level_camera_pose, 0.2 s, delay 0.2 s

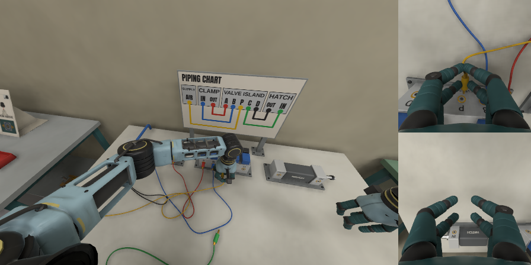R 464 471 111, 0 100 0, -98 0 19, 22, tips 19 -19 131, 19 19 131, -19 19 131, -19 -19 131. L 111 576 313, 0 100 0, -100 0 5, 0, tips 19 4 130, 19 -6 131, -19 -11 130, -19 12 130. Base. Head 11 43. Camera 628, 0 68 73, 100 0 0
R616618278500600500402500519022t500500500i500500500m500500500r500500500 L528644328500600500400500505000t500500500i500500500m500500500r500500500 B500500500 E500500

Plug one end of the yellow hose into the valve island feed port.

R616618278500600500402500519023t500499500 L528644331499600499401500511000t500475483i500537471m500536475r500464475
